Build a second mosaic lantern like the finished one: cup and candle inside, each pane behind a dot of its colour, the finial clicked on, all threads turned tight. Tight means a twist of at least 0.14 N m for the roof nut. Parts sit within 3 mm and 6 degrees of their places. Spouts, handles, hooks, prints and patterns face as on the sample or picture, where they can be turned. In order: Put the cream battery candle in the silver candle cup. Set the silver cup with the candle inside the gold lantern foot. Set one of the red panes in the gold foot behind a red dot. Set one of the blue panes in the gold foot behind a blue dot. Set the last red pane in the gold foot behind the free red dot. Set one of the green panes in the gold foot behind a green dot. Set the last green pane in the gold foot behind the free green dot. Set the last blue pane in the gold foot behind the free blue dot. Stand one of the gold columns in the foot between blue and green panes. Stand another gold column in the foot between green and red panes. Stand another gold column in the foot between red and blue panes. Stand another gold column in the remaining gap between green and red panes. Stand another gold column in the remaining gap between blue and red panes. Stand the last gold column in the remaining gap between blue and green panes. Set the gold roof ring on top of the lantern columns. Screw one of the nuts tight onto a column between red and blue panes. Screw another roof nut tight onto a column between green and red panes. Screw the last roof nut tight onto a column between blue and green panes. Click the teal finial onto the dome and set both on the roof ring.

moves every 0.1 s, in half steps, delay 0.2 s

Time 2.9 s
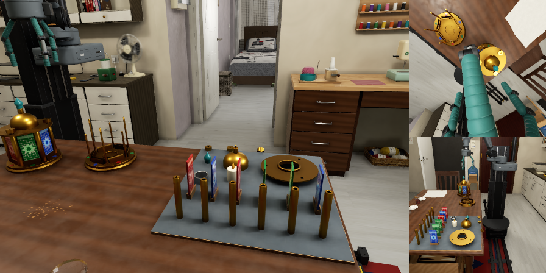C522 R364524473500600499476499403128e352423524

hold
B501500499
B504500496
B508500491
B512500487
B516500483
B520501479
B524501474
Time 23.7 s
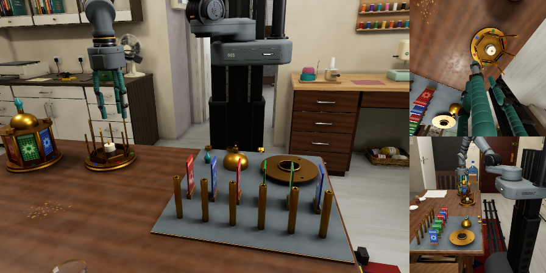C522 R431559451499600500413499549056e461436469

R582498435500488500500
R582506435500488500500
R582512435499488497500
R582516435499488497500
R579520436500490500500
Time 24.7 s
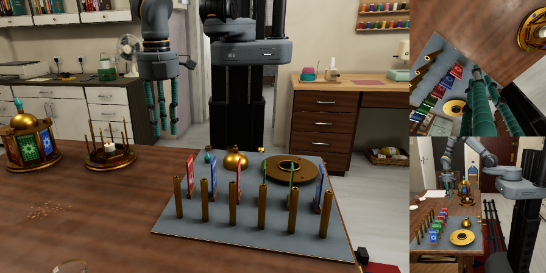C522 R474565415500600500404500528034e489441441

R540530468500494500500
R519516484
R506504494
hold
hold
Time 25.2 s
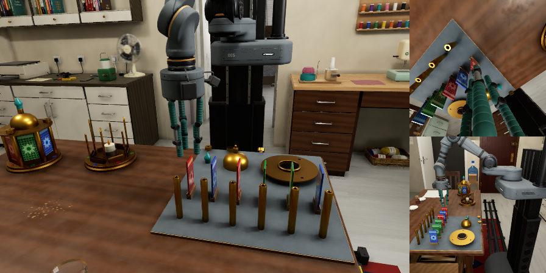C522 R485572406500600501403500523034e496447433

R500522500
R500542500497498501466
R500546500
R500536500500500500500
R500520500
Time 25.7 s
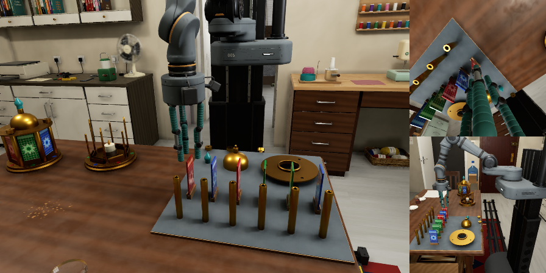C522 R485578406500600499403500522031e495452431

hold
hold
R500500500
R500496500
R500478500
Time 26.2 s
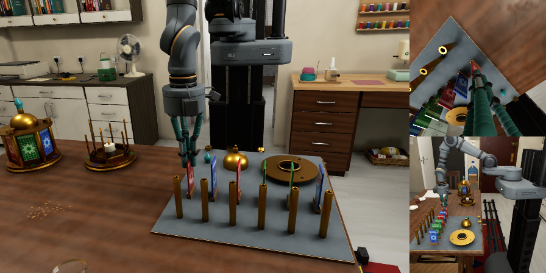C522 R485582406500600500403500523009e494454429

R497454501
R489430510500502500500
R478416521500506500500
R459414536501510498500
R445422548501512498500
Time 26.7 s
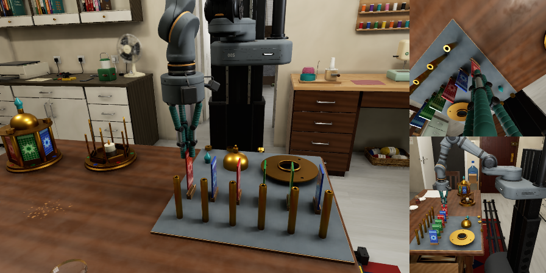C522 R484570407499600499403500524008e495443437

R432432557501516498500
R427442563503516499500
R424450564503518499500
R423456565502518501500
R421462569502518501500
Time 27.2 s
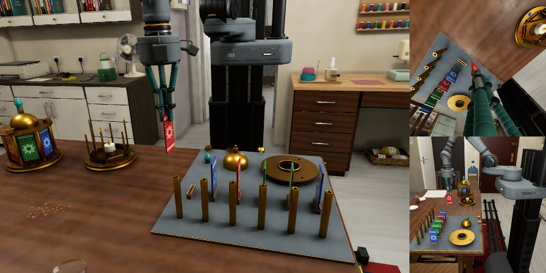C522 R467551422500600499407500536008e486431456

R420468571500518500500
R418472569500520500500
R416476568502520501500
R416480568502518501500
R416482568500518500500
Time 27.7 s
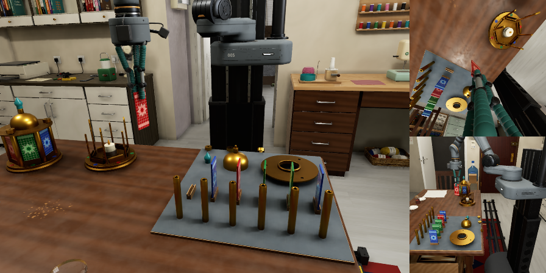C522 R446542441500600499415500552008e476427471

R414486572500520500500
R414492572502520501500
R414496572502518501500
R415500570502518501500
R415508570499520502500
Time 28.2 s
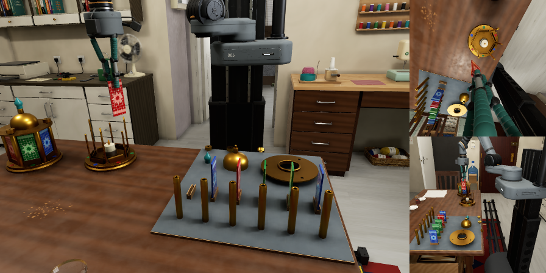C522 R423538460500600500425500566008e463429483

R421514569499520502500
R435518557499514502500
R453518539501510503500
R475510518501506503500
R492502505
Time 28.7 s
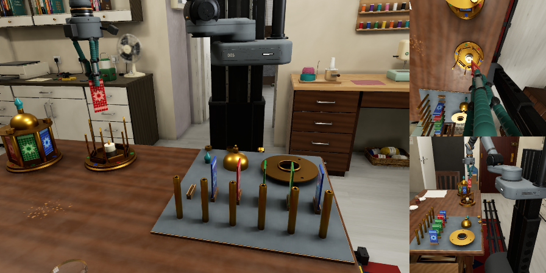C522 R403541478501600500437501577008e450435492

hold
hold
R501520498501500498500
R499542497502500497500
R498566496502500497500
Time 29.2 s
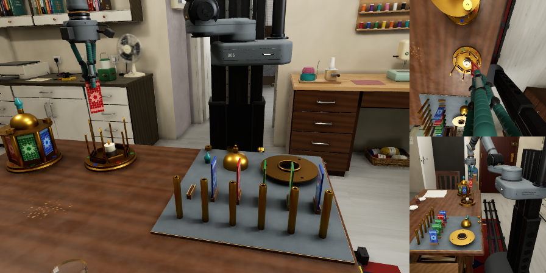C522 R401542479499600500438500578008e448436492

R497584498502500497500
R498592499502500497500
R497588498504500498500
R498572499
R498554499501500498500
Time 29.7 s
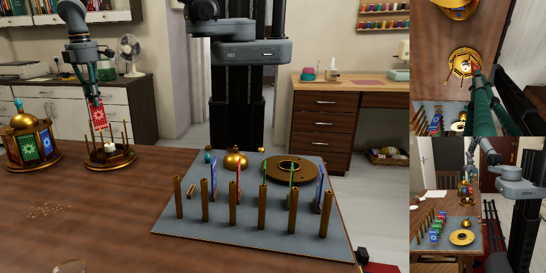C522 R401563479504600503438501578008e438450488

R500540500
R498532499
R497520498
R498508496
R499504497498498503500
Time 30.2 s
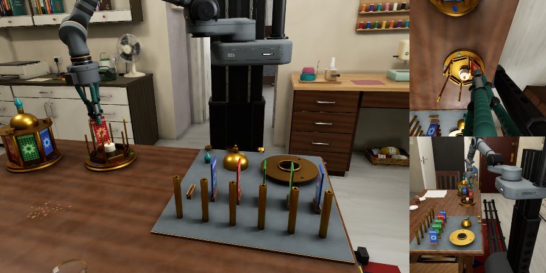C522 R400576478505600504438500579008e434458487

R503508502497500505500
R507512504494500506500
R507514504494500506500
R505510503
hold
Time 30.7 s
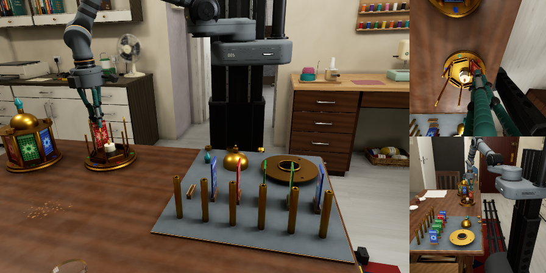C522 R401578479501600501438500578008e434457487

hold
R500502500501500498510
R501502503500500500508
R499500502
hold
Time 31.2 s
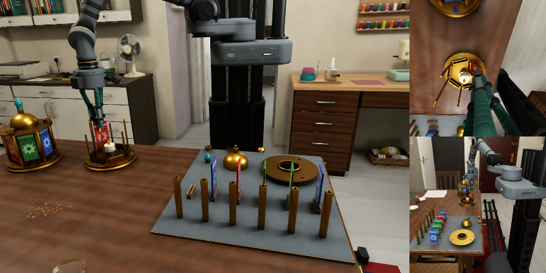C522 R401579479500600500438500578012e434457488

hold
hold
hold
hold
R500500500500500500511
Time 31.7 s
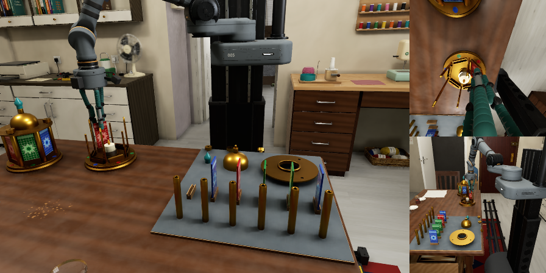C522 R401579479500600500438500578017e434456488

hold
hold
hold
R500488500500500500506
R500466500
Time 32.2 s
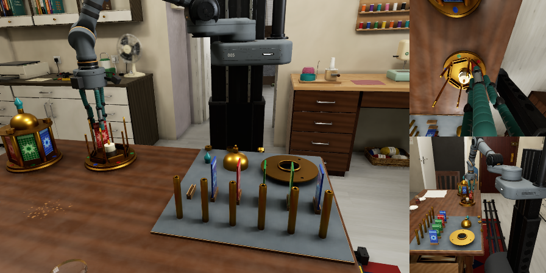C522 R401579479500600500438500578028e434456488

R503442499
R507426497
R517420487501496498500
R534422474501492498500
R552432461501490498500e553446490
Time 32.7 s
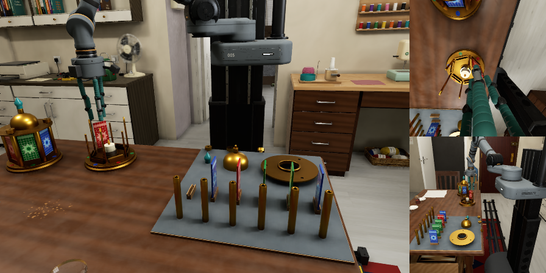C522 R402565479499600500438500578034e441445489

R568446450500488500500e558450481
R576462444498486499500
R584476434499484497500
R587490434501484498500
R586498435501484498500
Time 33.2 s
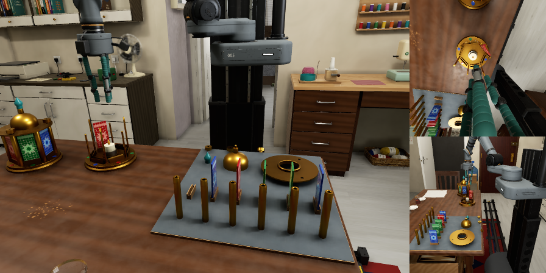C522 R418550466499600499430500571034e457433482

R585504437501484498500
R586510435501482498500
R586516435500484500500
R586518435498484499500
R585520437498484499500
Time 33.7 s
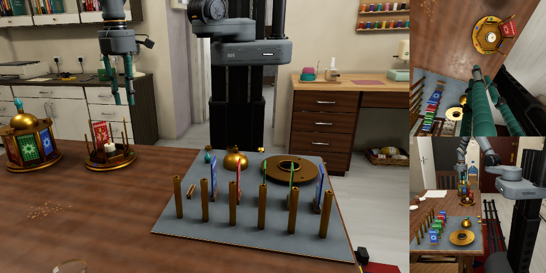C522 R441551448499600500419499559034e471430469

R582522438501484498500
R583526436501484498500
R582526435500484500500
R582528438498484499500
R581530439498484499500
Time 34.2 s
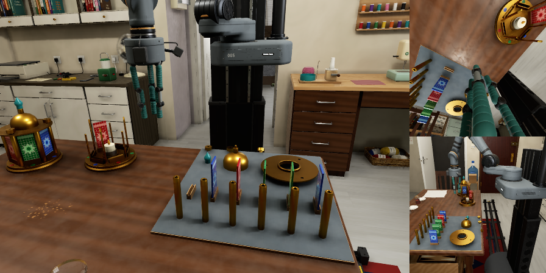C522 R464557430500600501411500546034e484433454

R580532438498484499500
R581532437500484500500
R582534438499484502500
R581534439497486501500
R570530447498488499500
